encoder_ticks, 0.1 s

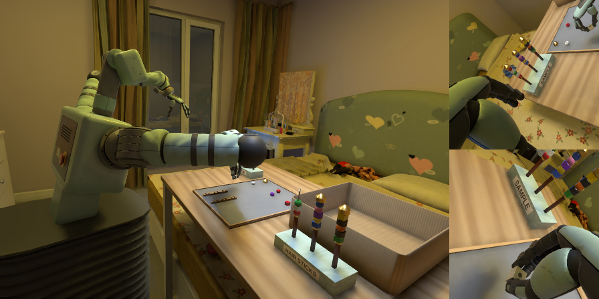R joints 88 70 -71 113 80 -68 70, 572 -160 853, 0 0 -100, 93 36 0, 12, tips 12 27 105, 18 50 106, 4 52 105. L joints -15 135 46 96 153 -63 6, 530 242 1077, 0 0 -100, -77 64 0, 81, tips 13 10 103, 18 -89 104, 3 -90 105. Torso joints 139. Base. Camera -140 -858 1209, 66 71 -23, 74 -67 5
3044,2845,1242,3339,2962,1274,2847,12,12,27,105,18,50,106,4,52,105,1875,3587,2566,3136,3794,1333,2115,81,13,10,103,18,-89,104,3,-90,105,139,0,0,2048

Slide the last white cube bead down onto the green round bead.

3069,2946,1260,3394,3033,1234,2875,0,13,40,100,17,41,103,4,49,104,1875,3587,2566,3136,3794,1334,2115,81,13,10,103,18,-89,104,3,-90,105,139,0,0,2048
